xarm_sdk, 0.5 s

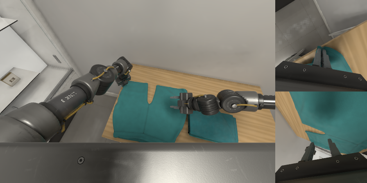R 415 -215 159, 44 47 -77, -87 0 -50, 45. L 651 119 16, 18 10 -98, 55 -83 1, 5. Base. Head 0 58. Camera 118 -1 756, 53 0 -85, 0 -100 0
right.set_servo_cartesian([415.0, -215.2, 158.5, -147.0, 23.9, -75.1])
right.set_gripper_position(347)
left.set_servo_cartesian([650.8, 119.4, 16.3, 179.2, -12.0, 33.7])
left.set_gripper_position(35)
base.move(0.0, 0.0, 0.0)
head.move(0.0, 58.0)

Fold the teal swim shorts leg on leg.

right.set_servo_cartesian([415.8, -214.6, 158.4, -147.0, 23.8, -75.1])
left.set_servo_cartesian([659.0, 124.6, 30.9, 178.1, -16.1, 27.5])
left.set_gripper_position(0)
base.move(0.2, 0.0, 0.0)
